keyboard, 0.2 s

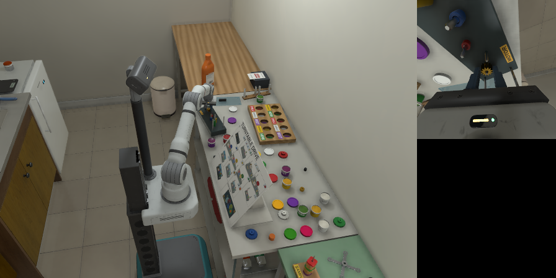R 17 1395 1860, 3 94 33, -99 0 10, 29. Base. Camera 1462, 1 67 74, 100 -1 0

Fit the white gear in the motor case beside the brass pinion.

> d8 r23 s4 e2 z6
